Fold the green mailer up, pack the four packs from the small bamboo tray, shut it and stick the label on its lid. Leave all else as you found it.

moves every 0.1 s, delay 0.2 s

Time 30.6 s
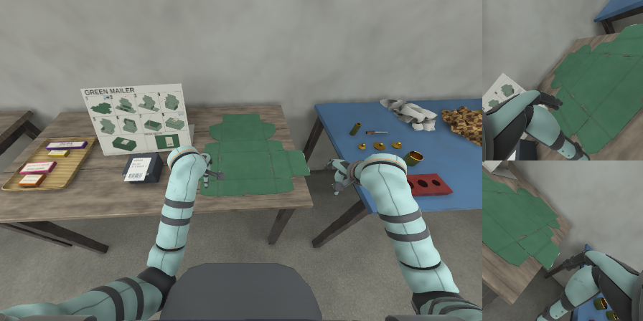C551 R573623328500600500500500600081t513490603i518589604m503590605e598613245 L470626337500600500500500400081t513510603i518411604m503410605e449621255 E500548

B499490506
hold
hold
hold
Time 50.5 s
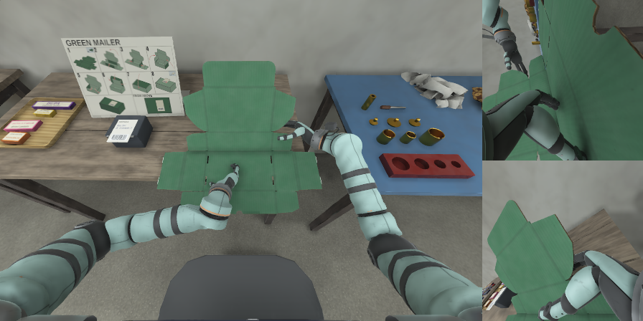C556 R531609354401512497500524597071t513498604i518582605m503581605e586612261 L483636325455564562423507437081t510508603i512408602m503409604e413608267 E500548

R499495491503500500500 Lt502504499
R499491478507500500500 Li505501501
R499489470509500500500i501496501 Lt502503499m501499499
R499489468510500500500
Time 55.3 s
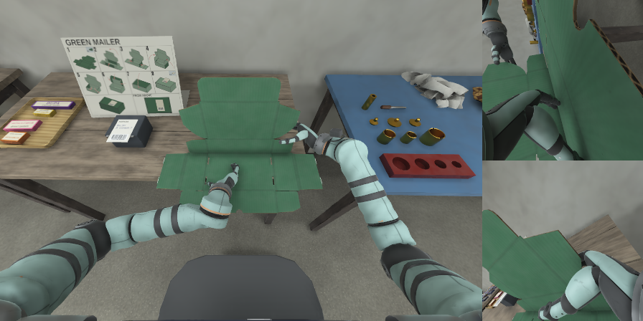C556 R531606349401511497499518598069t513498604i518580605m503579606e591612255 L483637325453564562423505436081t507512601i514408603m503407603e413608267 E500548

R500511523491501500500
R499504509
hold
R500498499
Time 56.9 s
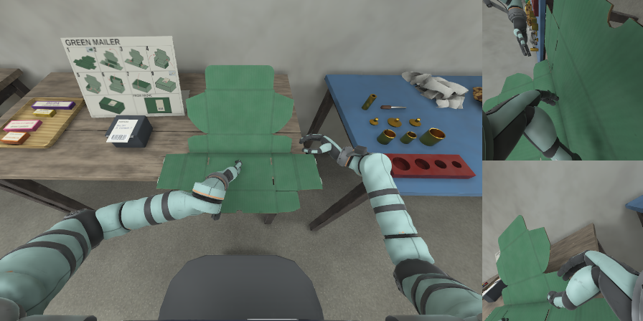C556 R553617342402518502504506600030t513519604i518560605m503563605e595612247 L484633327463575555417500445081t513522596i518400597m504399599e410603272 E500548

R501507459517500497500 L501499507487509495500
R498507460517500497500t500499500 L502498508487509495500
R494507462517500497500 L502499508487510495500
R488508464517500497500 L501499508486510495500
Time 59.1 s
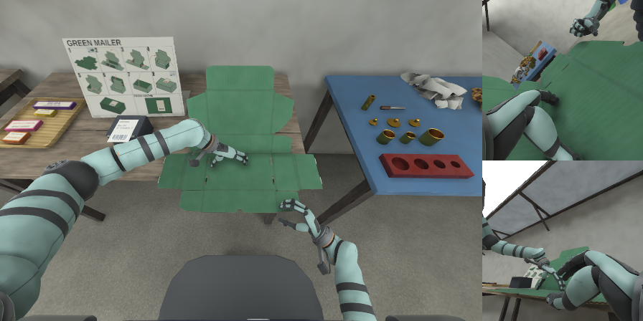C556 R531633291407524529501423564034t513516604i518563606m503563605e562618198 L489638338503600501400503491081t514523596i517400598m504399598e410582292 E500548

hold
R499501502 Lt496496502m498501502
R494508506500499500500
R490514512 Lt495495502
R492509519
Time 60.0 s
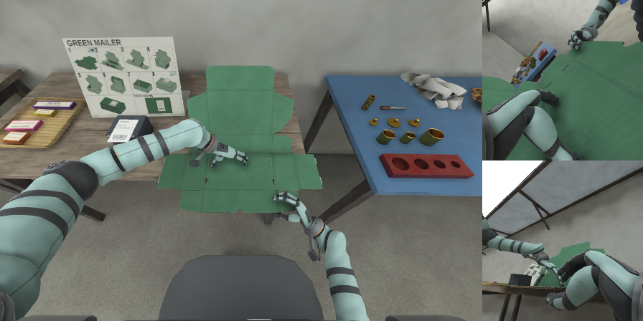C556 R527636300407524529500423564034t513516604i518563606m503563605e561621207 L489637338503600501400503491081t514522596i517400598m504399599e410582292 E500548

R499473507496507494500e517495489
R498474511495509492500t502504500e522494492 Lt495495502
R498478514493509491500t503507500e530494499 Lm500502502
R499482517489507493500t504509500
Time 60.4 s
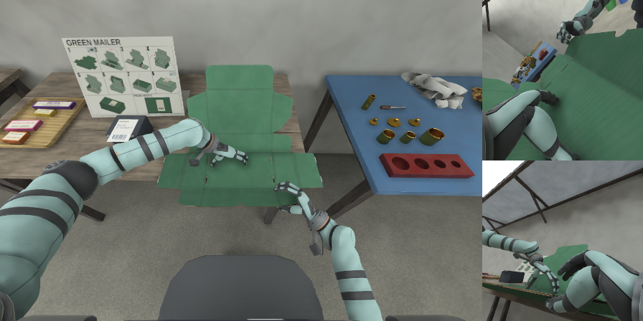C556 R527626303413534535499427568040t510510604i518563606m503563605e568619203 L488637338503600501400503491081t513522596i517400598m502399599e410582292 E500548

R499486519486505496500t504511500 Lt496494502m501502502
R499489519485504498500t505512499 Lm502502502
R499492518484502499500t505513499 Lt497495502m503503502
R500496517483501499500t505513499
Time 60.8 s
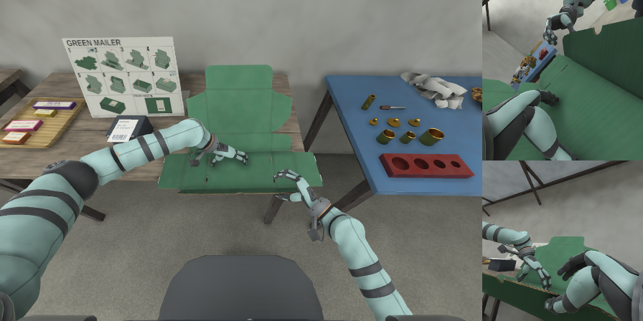C556 R527620310420549535499440580040t510510605i518563606m503563605e586616208 L488637339503600501401503490081t513521596i517400598m501398599e410582292 E500548

R501499516482502499500t504512499 Lt497495503m504504502
R501501516482502499500t503511499 Lt498495503
R501502518482501499500t502510498 Lm505504502
R500504520482500498500 Lt496495502
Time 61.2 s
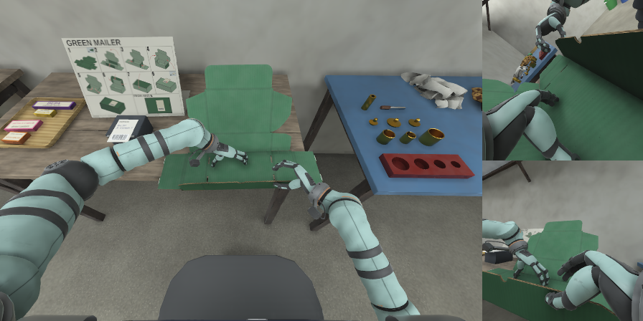C556 R527619317421557523500463593034t514516605i518563606m503563605e585619217 L489637339503600501401503490081t513521597i517400598m501398599e410582292 E500548

R500507522482501497500 Lm505505502
R501510523485501497500t500506499 Lm505505502
R501511522489500498500t499504499 Lt497496502
R501507513493500499500t498504499 Lt498496502m504506502
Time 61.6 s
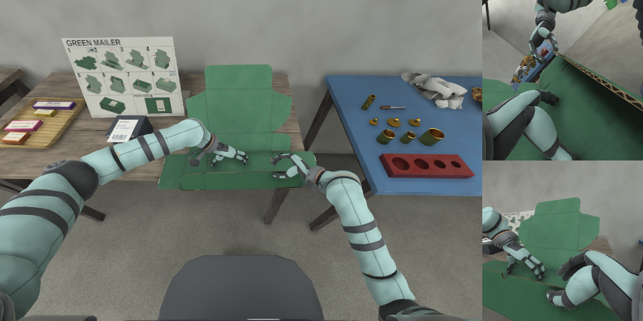C556 R527622325423563508500488599031t516520604i518563606m503563605e584620231 L489637339503600501401503490081t513522597i517400598m503398598e410582292 E500548

Rt497503499
Lt499496503m502506503
R500500500t496502500 Lt499496502
R500501502
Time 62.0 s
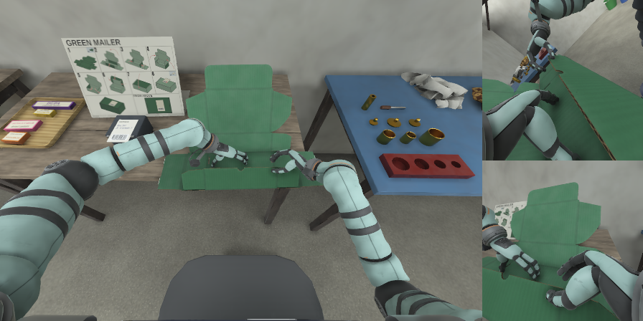C556 R527624329424564502500496600031t515519604i518563606m503563605e585619239 L489637338502600501401502490081t513522597i517400598m505399598e410582292 E500548

R502503507500498499500t496501500 Lm501506503
R503505511499497499500
R503504508t496501500 Lm500506503
Rt496502499 Lt499496502
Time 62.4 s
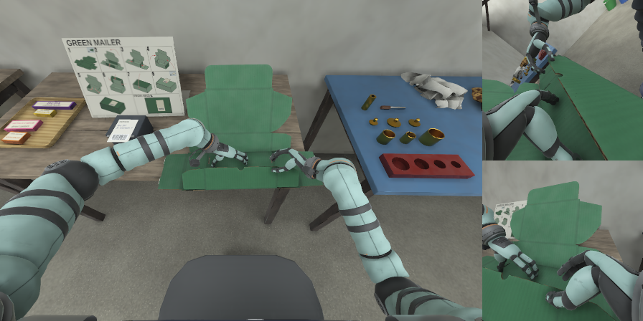C556 R528625331424565501498496600033t514517605i518563606m503563605e586618240 L489637338503600501400503491081t514522597i517400598m505398598e410582292 E500548

R501501501t495504499 Lt500496502m499506503
R500502501t495505499 Lm499507503
hold
R501502501t494506499 Lt501496502
Rt494507499
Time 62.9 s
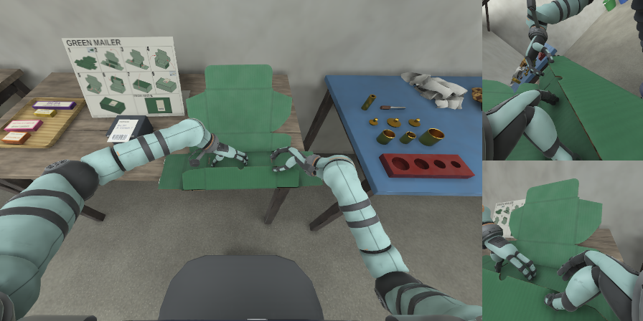C556 R528625333424565500497497600036t514514605i518563606m503563605e586618243 L489637338503600501400503491081t514522597i517400598m505399599e410582292 E500548

R500502501 Lm499507503
R500502502 Lt502496502
R501503502t493508499
Rt493509498 Lm498507503
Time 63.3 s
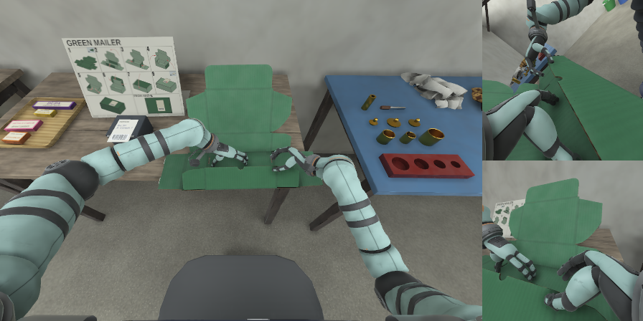C556 R528625333424565500497497600036t514514605i518563606m503563605e586618243 L489637339503600501400503491081t514522597i517400598m504399599e410582292 E500548

R500503501500500499500
Rt492510498 Lt503497502
Rt492510498
R501503502 Lm499508503
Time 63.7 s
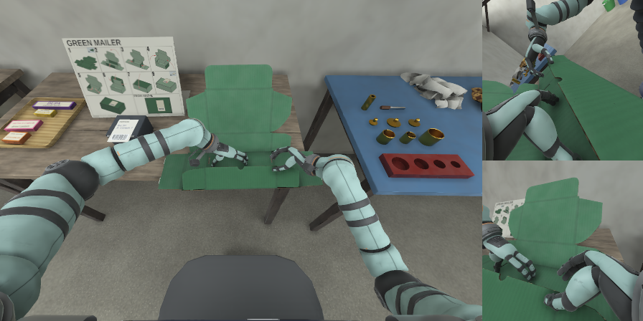C556 R528626333424565500497498600037t514514605i518563606m503563605e586618244 L489637339503600501400503492081t514522597i517400598m504399599e410582292 E500548

Rt492511498
R500503502t491511498 Lt502496502m499508502
R500504502t491512498
Rt491512497
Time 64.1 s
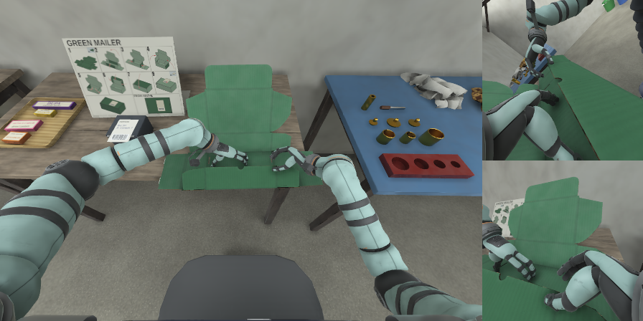C556 R528626333424565499497498600037t514514605i518563606m503563605e586618244 L489637339503600501400503492081t514522597i517400598m504399599e410582293 E500548

Rt490513497 Lt501496502
R500504502
Rt490513497
R500504503 Lt501496502
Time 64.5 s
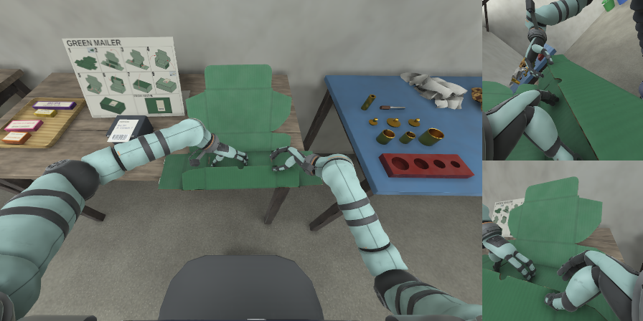C556 R528626334424565499497498600036t514514605i518563606m503563605e586618244 L489637339502600501400503492081t514522597i517400598m503399598e410582293 E500548

R500504503500500499500t489514497 Lm499507503
R500505502 Lt501496502
hold
R501505503 Lm500507504
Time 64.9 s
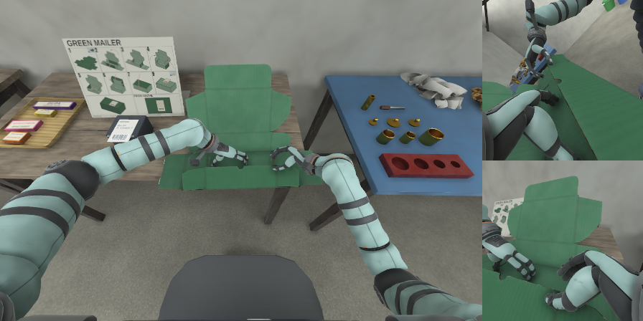C556 R528626334424565499497499600036t514515605i518563606m503563605e586618244 L489637339503600501400503492081t514522597i517400598m503399598e410582293 E500548

Rt488514496e495503499 Lt501496502
R500505503 Lm501508504
Lm501508503
R500506503 Lt501496502
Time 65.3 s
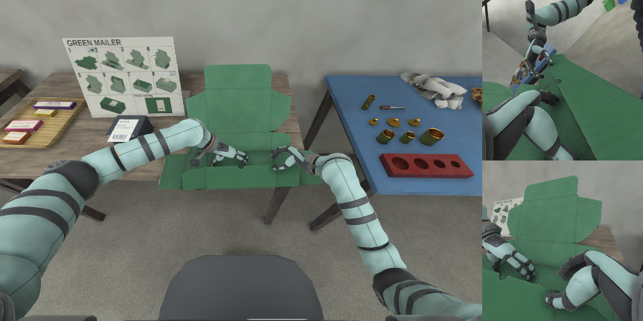C556 R528626334424565499497499600035t514515605i518563606m503563605e586618245 L489637339503600501400503491081t513522597i517400598m502399599e410582293 E500548

Rt487515496
Lm502508503
R500506503
Rt487516495
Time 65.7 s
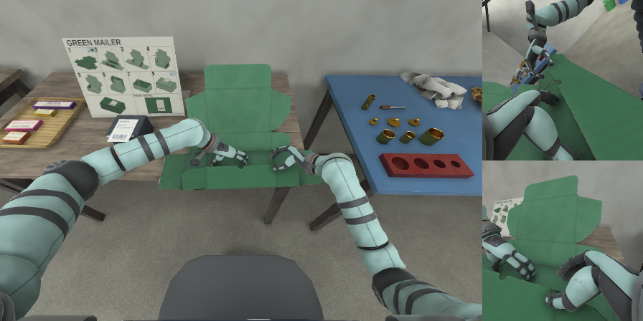C556 R528626334424565499497499600035t514515605i518563606m503563605e585618245 L489637339503600501400503491081t513522597i517400598m502399599e410582293 E500548

R500504500502500499500 Lm502508502
R501494487506500501500t486516495 Lt500496502
R502485475511500502500
R504485472515499503500
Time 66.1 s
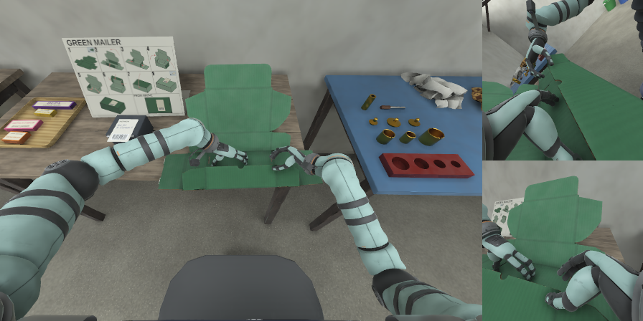C556 R528626333424565500497497600033t513518604i518563606m503563605e585618244 L489637339503600501400503491081t513522597i517400598m503399599e410582292 E500548

R505490473518499503500t496504499
R506495475519499502500t498499500
R507499479516499502500t501496502e501496465
R509502485508500501500t503494502e503496476
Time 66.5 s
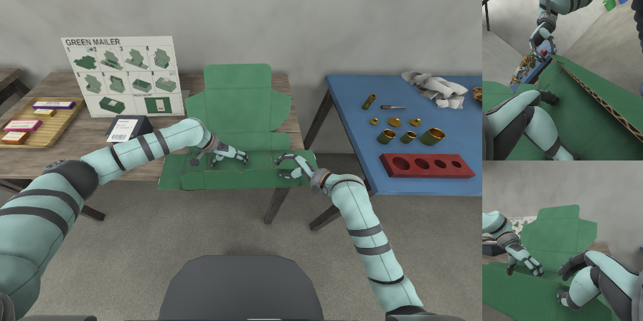C556 R530620321422561514497474596021t501529601i518563606m503563605e586619228 L489637338503600501400503491081t514522597i517400598m504399598e410581292 E500548

R510504490500500499500t505492503 Lt498495502
R510505495491500497500t507492502 Lm501507503
R511506498485500497500t508493502
R511507499483500496500t507495501
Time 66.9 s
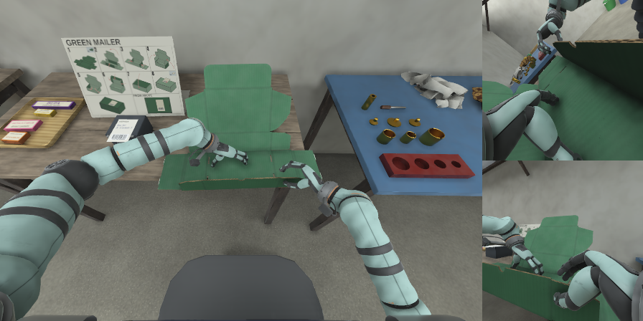C556 R534621316422560518497467594028t505522603i518563606m503563605e588617217 L489637338503600501400503491081t514522597i517400598m504399598e410582292 E500548

R511506500482500496500 Lm501507504
R511506500482501496500
R512507500483501496500e515492517 Lt499496503
R512507500483500496500 Lt500496502
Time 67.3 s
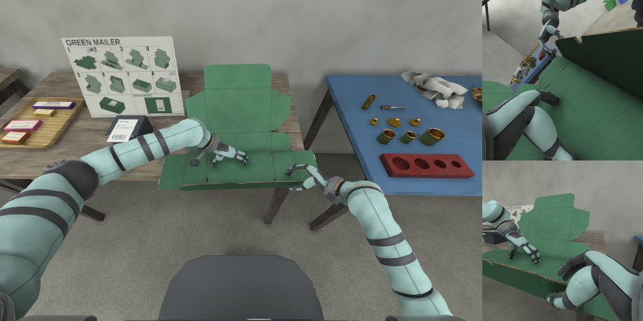C556 R539625315426567502496493600034t512516605i518563606m503563605e595615222 L489637338503600501400503491081t514522597i517400598m504399599e410582292 E500548

R510506500485500496500
R506503500491500497500 Lm500507503
hold
Lt499496502m500507502
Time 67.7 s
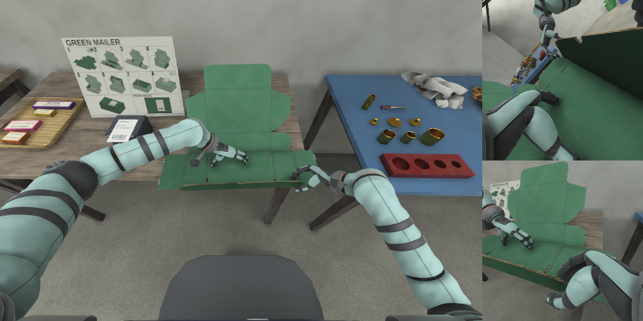C556 R544628314429569486497516599034t512516605i518563606m503563605e602610229 L489637338503600501400503491081t514522597i517400598m504399599e410582292 E500548

R499499500
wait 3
R499499500
hold
hold
R495497498507500502500
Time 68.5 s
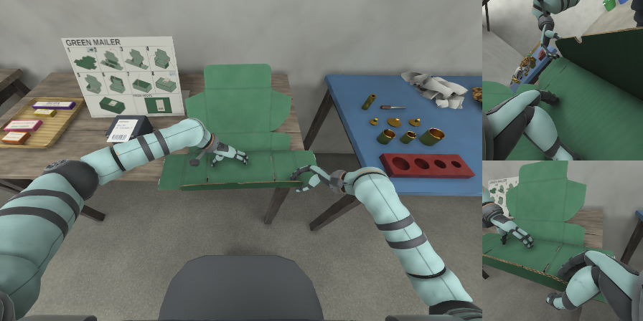C556 R544628314430570486497517598034t512516605i518563606m503563605e603610231 L489637338503600501400503491081t514522597i517400598m504399598e410582292 E500548

R490494496515500503500 Lt500495502
R488493495518499503500 Lm500507503
R488494495518499503500e479511476
R489494496518499504500e479509477
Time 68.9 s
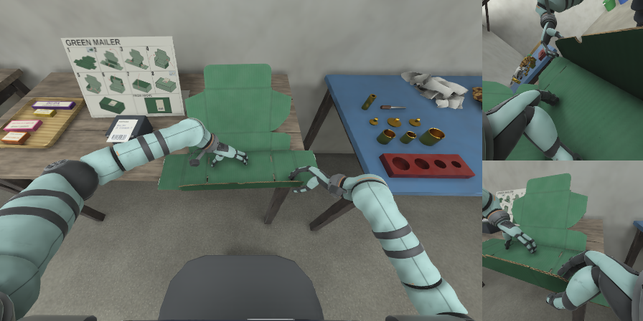C556 R541627313428569496496502600034t513516605i518563606m503563605e600612226 L489637338503600501400503491081t514522597i517400598m504399598e410582292 E500548

R489494496518499504500 Lt502496503
R489494496518499504500
R489494496518499503500
R489494496518499503500 Lt501495502
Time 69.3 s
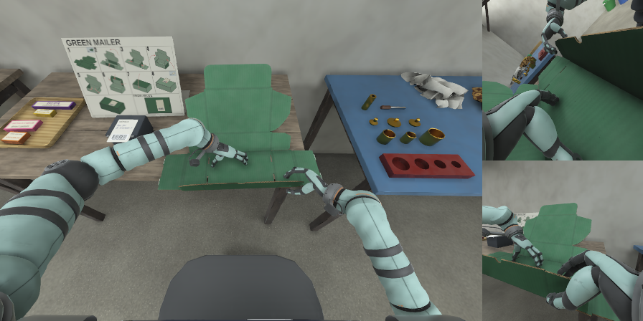C556 R536624312424564513495475597034t513516605i518563606m503563605e592616216 L489637338503600501400503491081t514522597i517400598m504399598e410582292 E500548

R489495496518498504500e493501490
R489495497517498504500 Lt500495502
R490495500515499503500
R492494508504500501500 Lt499495503
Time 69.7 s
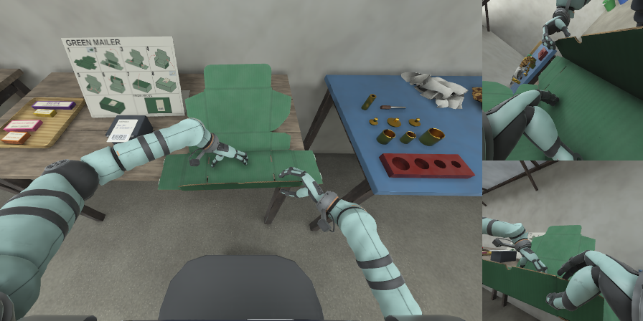C556 R532622311420554528496449586034t513516605i518563606m503563605e588616210 L489637338503600501400503491081t514522597i517400598m504399598e410582292 E500548

R495492516492500499500
R498494517486500499500
R499497516483501498500
R499499516482501498500 Lt499495502
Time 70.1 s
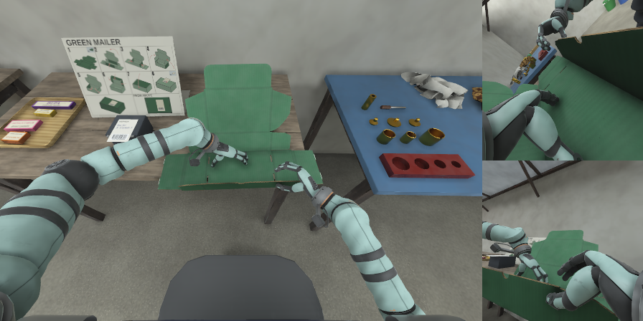C556 R529619315420553527496449586034t513516605i518563606m503563605e588617214 L489637338503600501400503491081t514523597i517400598m503399599e410582292 E500548

R499500517481501498500
R499502519482501497500
R499505522483501497500t500502500 Lm500507504
R499508524485501498500 Lt498495503
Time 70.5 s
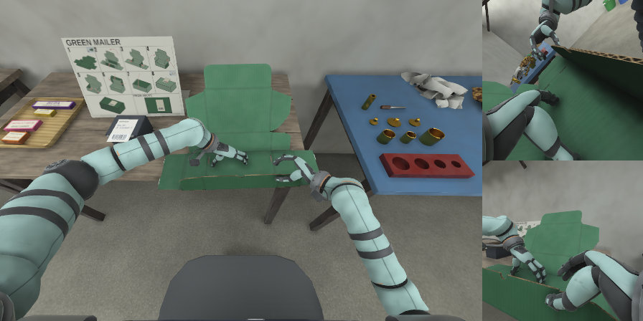C556 R528620322421561512496475597036t513514605i518563606m503563605e588618226 L489637338503600501400503491081t514522597i517400598m503399598e410582292 E500548

R499510523488500498500t500504500
R499507514493500498500t500505499 Lt498495502
hold
Rt500506499 Lm500506502
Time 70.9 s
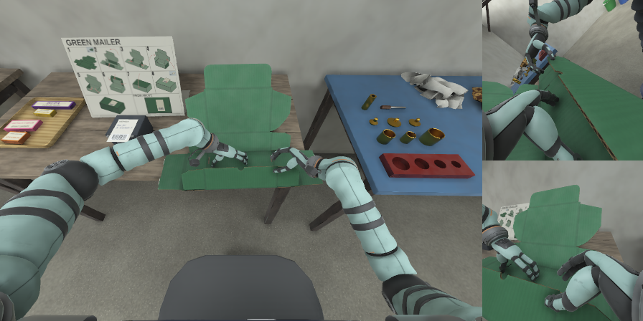C556 R528624331424564499495495600038t513513605i518563606m503563605e589617241 L489637338503600501400503491081t513522597i517400598m503400599e410582292 E500548

Rt500506499
Rt500506499
R500502503500500500500
R500504505
R500502504500500500500t499506500 Lt499495503
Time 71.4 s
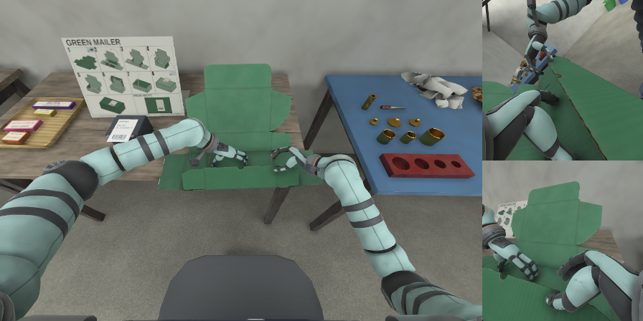C556 R528624332424565499496496600035t513515604i518563606m503563605e589617243 L489637338503600501400503491081t513522597i517400598m503399599e410582292 E500548

Lt500495503
R499500501
R499501501500500499500t497508499
Lt500495502m501507502
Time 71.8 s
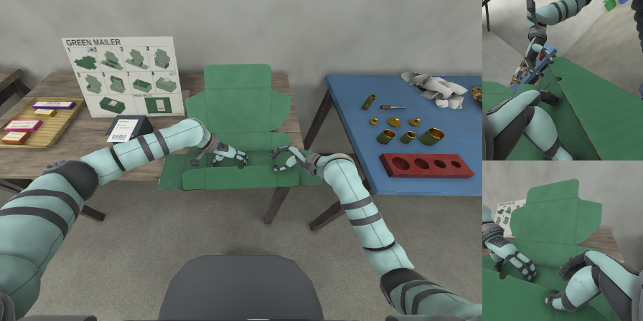C556 R528625333424565499496497600036t514514605i518563606m503563605e589616244 L489637338503600501400503491081t513522597i517400598m503399599e410582292 E500548

hold
R499501501t496509499
Rt496509498 Lm501507503
hold
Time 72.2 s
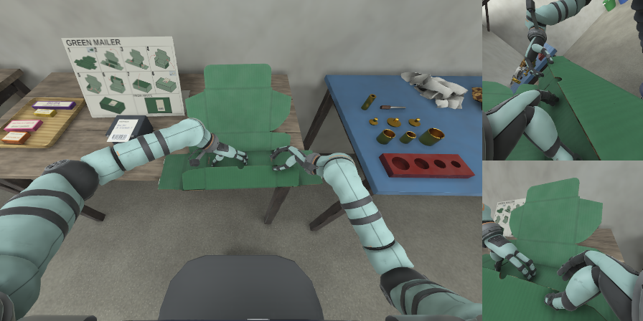C556 R528625333425566498496498600036t514514605i518563606m503563605e589616245 L489637338503600501400503491081t513522597i517400598m503399598e410582292 E500548

R499501501
R499501502t495510498
hold
Rt495511498 Lt501495503
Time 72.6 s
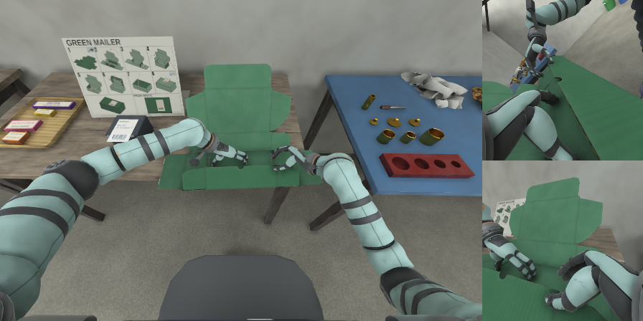C556 R528626333425566498496498600036t514514604i518563606m503563605e589616245 L489637338503600501400503491081t513522597i517400598m503399598e410582292 E500548

hold
Rt494512498
R500502502
Rt494513498
Lm502507504
hold
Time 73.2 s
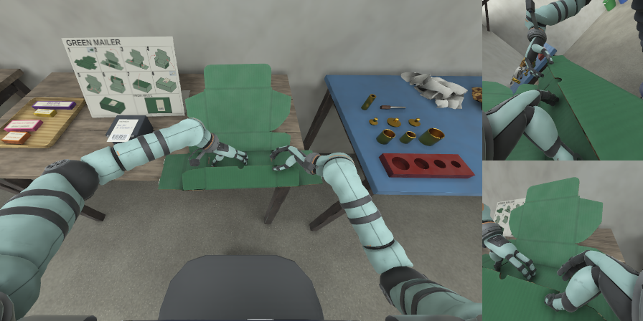C556 R528626334424566498496498600036t514514604i518563606m503563605e589616245 L489637339503600501400503491081t514522597i517400598m503399598e410582292 E500548

Rt493514498 Lt500495502
R499502502
Rt493514497
Rt493515497 Lm502507503
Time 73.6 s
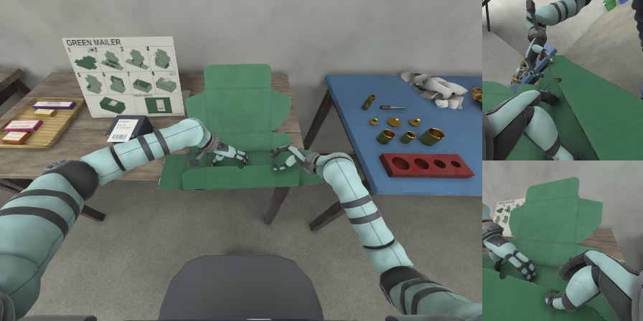C556 R528626334424566498496498600036t514514605i518563606m503563605e589616245 L489637339503600501400503491081t514522597i517400598m503399599e410582292 E500548

R500503502 Lt499496502
Lm502508502
Rt493516496 Lt500496502
R499503502
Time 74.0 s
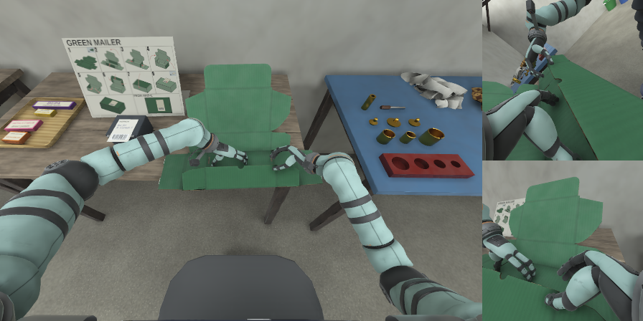C556 R528626334424565498495498600036t514514605i518563606m503563605e589616246 L489637339503600501400503491081t513522597i517400598m503399599e410582292 E500548

hold
R499503502
hold
R499503503t492515496
R500503503500500500500
